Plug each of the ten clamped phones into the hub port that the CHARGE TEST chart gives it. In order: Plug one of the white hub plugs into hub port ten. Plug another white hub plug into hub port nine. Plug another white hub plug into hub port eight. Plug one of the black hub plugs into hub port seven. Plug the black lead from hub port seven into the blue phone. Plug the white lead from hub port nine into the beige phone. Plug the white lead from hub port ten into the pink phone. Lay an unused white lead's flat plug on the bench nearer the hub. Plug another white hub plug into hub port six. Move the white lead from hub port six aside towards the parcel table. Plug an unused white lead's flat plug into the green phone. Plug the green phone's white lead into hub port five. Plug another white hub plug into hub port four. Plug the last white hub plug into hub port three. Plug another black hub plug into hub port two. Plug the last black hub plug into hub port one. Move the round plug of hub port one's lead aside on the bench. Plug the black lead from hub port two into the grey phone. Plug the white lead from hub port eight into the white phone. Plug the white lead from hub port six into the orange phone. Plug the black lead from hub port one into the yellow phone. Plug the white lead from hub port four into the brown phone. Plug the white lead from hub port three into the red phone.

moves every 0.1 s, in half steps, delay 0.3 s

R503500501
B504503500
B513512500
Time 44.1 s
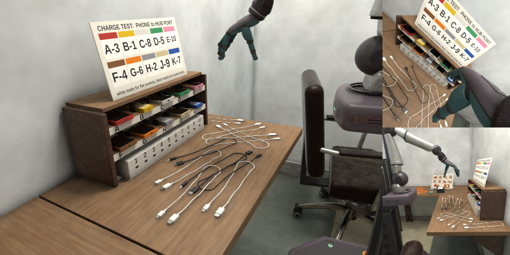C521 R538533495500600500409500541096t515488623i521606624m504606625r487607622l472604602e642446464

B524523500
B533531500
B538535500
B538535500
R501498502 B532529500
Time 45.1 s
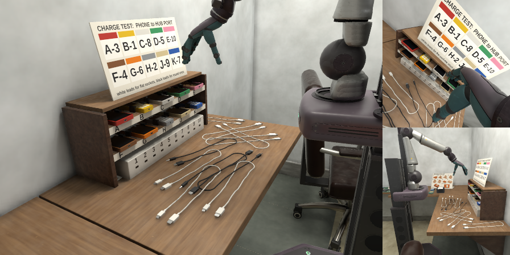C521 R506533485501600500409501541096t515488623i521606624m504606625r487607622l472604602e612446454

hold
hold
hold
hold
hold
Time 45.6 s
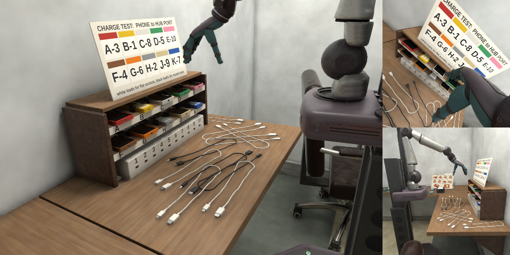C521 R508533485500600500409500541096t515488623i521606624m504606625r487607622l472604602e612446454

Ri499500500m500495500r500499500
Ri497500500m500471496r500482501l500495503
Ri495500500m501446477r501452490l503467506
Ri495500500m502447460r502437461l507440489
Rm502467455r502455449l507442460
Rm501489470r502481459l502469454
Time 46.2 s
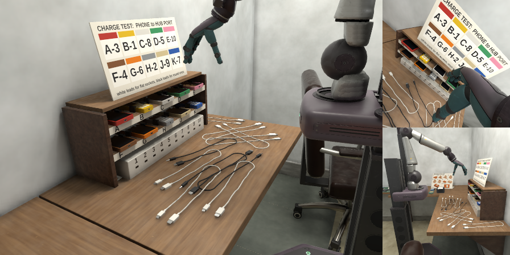C521 R508533485500600500409500541088t515488623i518605624m504576620r488586622l472595607e612446454

Rr501497482l501494468
Rr500499496l501501491
Rr500500495l501500496
hold
Rl500500498
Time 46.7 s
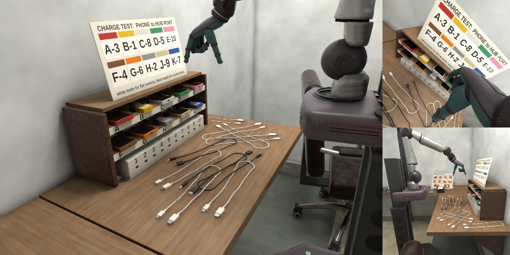C521 R508533485500600500409500541072t515488623i515605624m506544575r490539570l478539562e612446454

hold
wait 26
R506528519496516502500t500506502i500488502
R512556539494534506500t500512501i500483498
R522578565489554508500i500484496
R528582580488566511500t500511499i500487487
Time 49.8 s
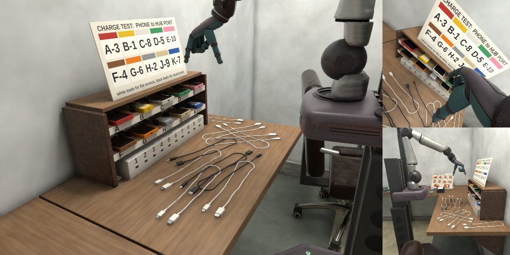C521 R508533485500600500409500541072t515488623i515605624m506544575r490540566l479539560e612446454

R532580580486570512500t500509495i501488485
R532576571487570514500t500511489i501489488
R532574562490570515500t500512483i501490494e439504513
R532572558493572515500t501511487i501491499e428508503
R531572556495574516500t501511492i501495500e414512492
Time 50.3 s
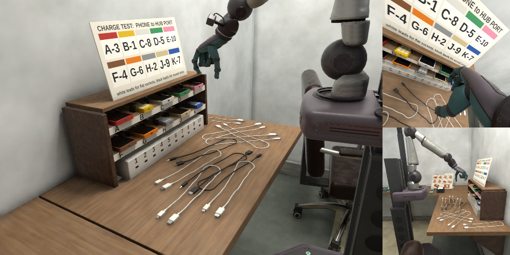C521 R513551501491599492439500579037t516508620i516577609m506544575r490540566l479539560e602446459

R532574558497578520500t501510497i500495500
R533578560498582522500t501508499i500499499
R533582560501584522500t500502499i501495498m500500499r500501499l500500499
R532580558503580521500t500498500i500498500m501500500r500501500l500501500
R528572551505572518500t500501500
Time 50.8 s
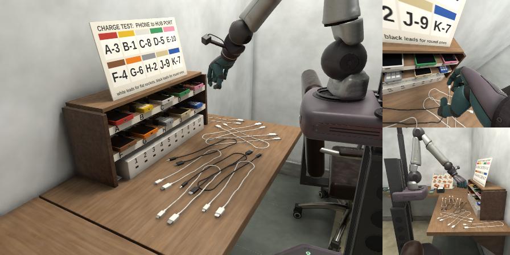C521 R518566513476597496485500599018t517523606i517568608m506544574r490540566l479539560e582449459

R527568545504564516500t501503500m500500501r500500501e383566470
R526572547506564515500t500504500e364596431
R525582555509570516500t500505499i501494498m500500499r500500499l500499499e355626422
R521592559513572516500t500511496i502488495m500500497r500500497l500500498e362642448
R520602562514570513500t500503499i500497499m500500499r500500499l500499500e381644487
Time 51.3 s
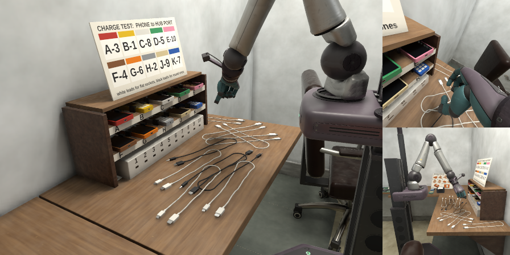C521 R524583525466593515540500592013t517526606i517566608m506543574r490541566l479540560e555462453

R517602557510556510500t500498501i499505502m500500501r500500501e404634507
R511596546506538506500e426622511
R507570530502520504500r500500501e452588508
Re477548504
R503512505
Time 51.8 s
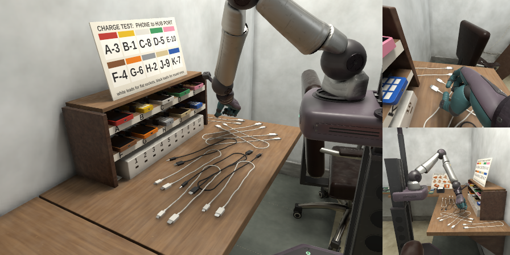C521 R528604539470587539579500562007t517531605i518563607m506543574r490540565l478539559e530493448

hold
hold
hold
R503498501
hold
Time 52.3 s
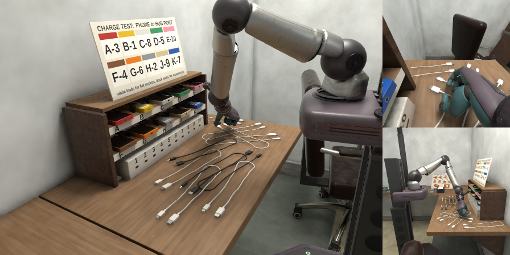C521 R528611541471587541582500557011t517529606i517566608m506543574r490540566l478539560e527499448

R505496502
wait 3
R492512518500508500500
R483528532500516500500e483538527
R483536536
R488534525
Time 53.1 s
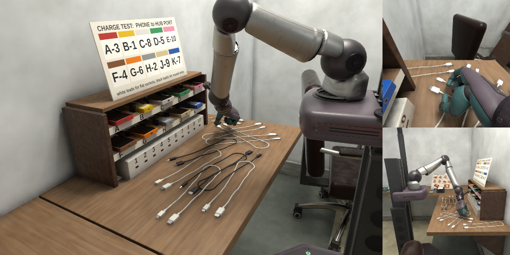C521 R529611542472587541582500557011t517529606i517566608m506543574r490540566l478539560e527499449

R495520512
R495510503e492522490
R494504497e495518482
R490502494e496516484
R493504495
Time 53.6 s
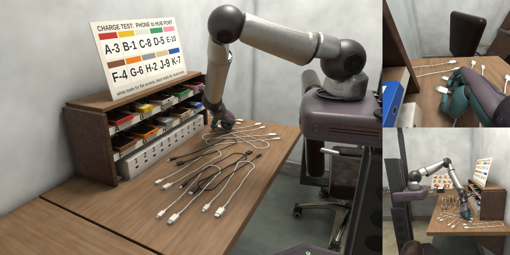C521 R526617547475587543586500551011t517529606i517566608m506543574r490540566l478539560e524506453

R497506499
hold
hold
hold
hold
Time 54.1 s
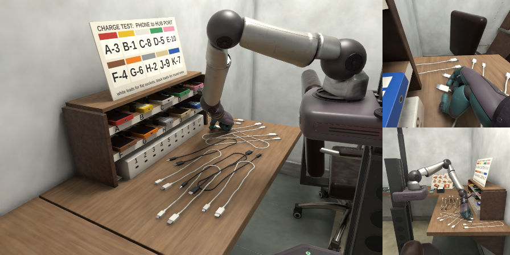C521 R524618546475587543586500551011t517529606i517566608m506543574r490540566l478539560e523509450

R503500501
R503502501e497514490
R503504501
R502506499
Rl501501500
R503498501
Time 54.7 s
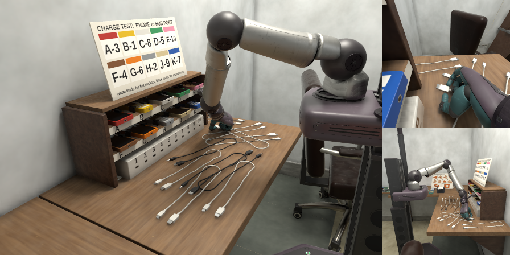C521 R524619546475587543586500551011t517529606i517566608m506543574r490540566l478539560e523510449

hold
Rt500499501
R503500501
hold
hold
R503502501t500505500i501495500
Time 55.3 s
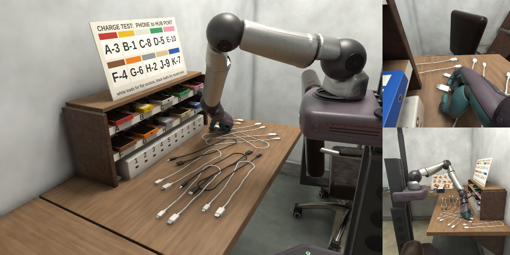C521 R524619546475587543586500551011t517528607i517566608m506543574r490540566l479539559e523510449

R503504501
Ri501495500
R503504501i500495500
Rt500497500i500499500
Rt500502498i501495498m500500499r500500499l500500499
Rt500508496i501491496m500500497r500500497l500500497
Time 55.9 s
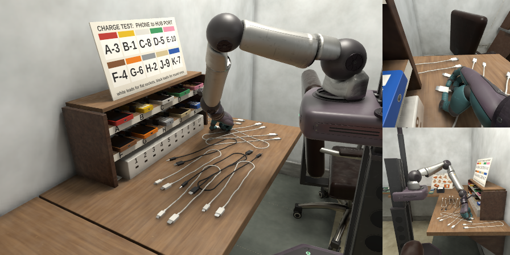C521 R524619546474587543586500551005t518532607i518561608m506543574r490540566l479539559e523510449

R502498499t501511496i502489495e499508489
R504474495501498502500m500500497r500500497e504492475
R507444487501492502500t500511495i502489495m500500497r500500497l501500498e515466460
R508410477503478501500t500508496i501492496m500500497l501501498e530430451
R507400462500464500500t499505498i500495498m500500497r500500497l500500498e543414440
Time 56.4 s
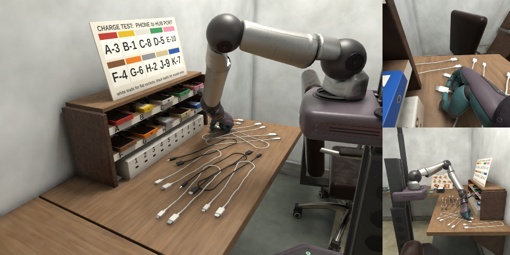C521 R524618546474587543586500551004t519532606i519559608m506543571r490540563l479540557e523511447

R502430437500454500500i501494497m500500497r500500497l500500498e542438422
R493474420500448500500m500500497l500500498
R476526436502450499500m500500497r500501497l500501498
R461556466502456499500m500500497l500501498
R453558501500472500500m500501498
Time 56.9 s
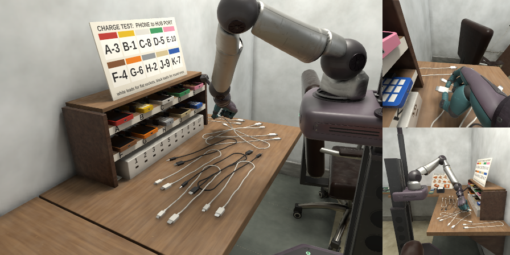C521 R524602536464586535569500572004t518533607i518559608m507544566r490540559l479540553e530498433

R451542520498484501500r499501499l500501499
R462520523t500506497i501493496m500501499
R476506518t500505498i501494497r499501499l500501499
R487500509501500502500r500502499
R494498506
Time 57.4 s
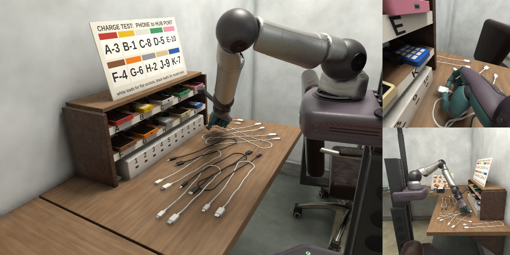C521 R513612534458587526552500585004t518533607i518559608m507545563r490542556l478542551e527509431

R497500504
hold
hold
R503498501
hold
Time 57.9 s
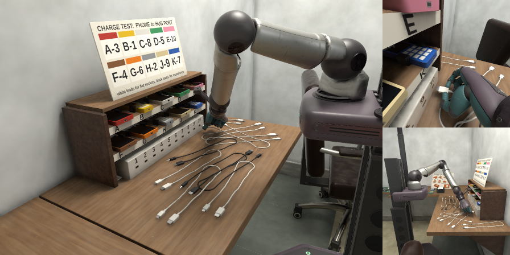C521 R512612535457586527553500585004t518533607i518559609m507545563r490543556l478542551e526509432

R501498502500502500500
R498498505500508500500
R493498508500514500500
R493498508500512500500
R495498507
R498498505
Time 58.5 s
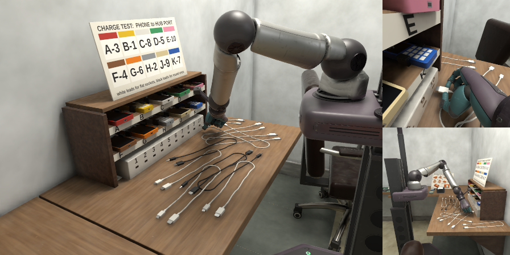C521 R512612535458586528555499584004t518533607i518559609m507545563r490543556l478542551e526509432

R496498505
R496500505
R496500505
hold
Rt501506497i501493496
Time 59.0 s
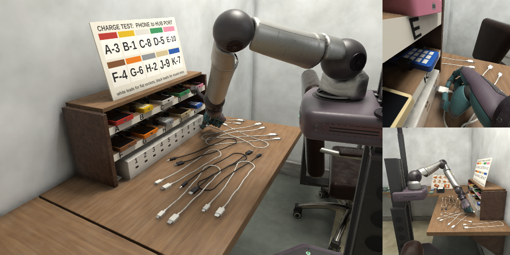C521 R510612537459586530558499581004t518533607i518559609m507545563r490543556l478542551e526508434

Rt501507497i501492496
Rt502508496i502491495
Rt502509495i502490494
Rt503513493i503487492
R498498501500502500500t503519489i504481488m500500501r500500501l500500501
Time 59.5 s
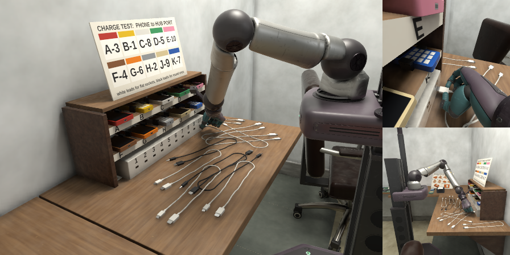C521 R510612537459586530558499581004t517533606i518559608m507545563r490543556l478542551e526509434

R498498501500504500500t503521487i504479486
R496498502500508500500t503522487i502479485
R496500502498510501500m500500499r500500499l501500500
R495498503498510501500
R491498505501508502500
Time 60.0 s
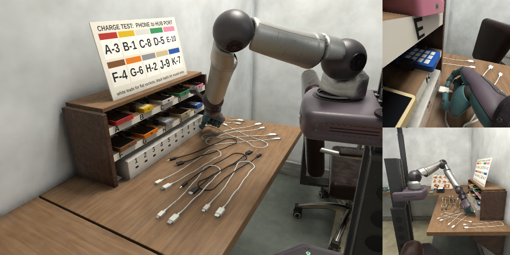C521 R509612537460586531559499581004t517533606i518559609m507545564r490543557l478542551e526508434

R489498506501506502500
R488498507500506500500
R489498508
R489498508500504500500
R489498508
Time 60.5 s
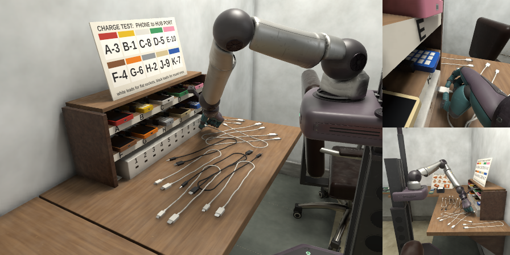C521 R509612537462586533564499576004t516533606i519559609m507545562r490543556l478542551e526508435

R487500509
R488500511
R488500511
R487498509
R487498509t508522487i504478485
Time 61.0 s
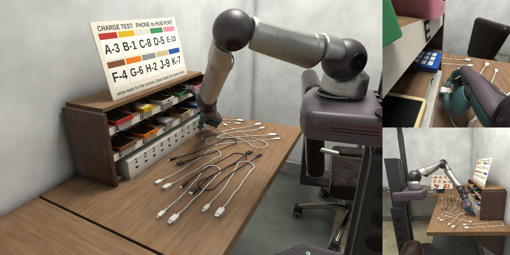C521 R508612537463586534566499575004t515534606i519560609m507545562r490543556l478542551e525509436

R487498509
R487498509
hold
hold
hold
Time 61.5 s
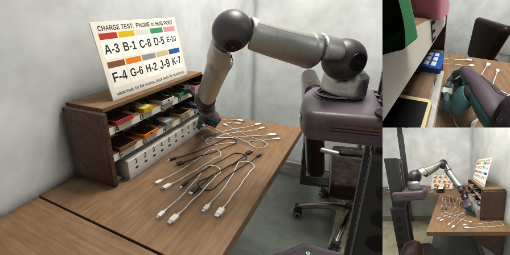C521 R506612538463586534566499575004t515533606i518560609m507545562r490543556l478542551e525509437

R492498507
hold
hold
R501500502500500500500
hold
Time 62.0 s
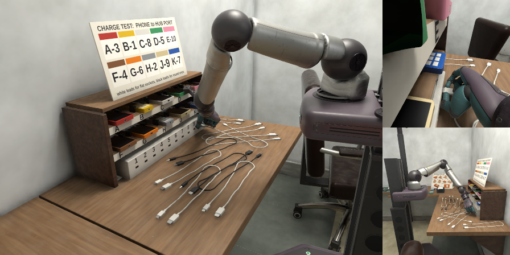C521 R506612538463586534566499575004t516533606i518560609m507545562r490543556l478542551e525509437

hold
hold
hold
R503498501
hold
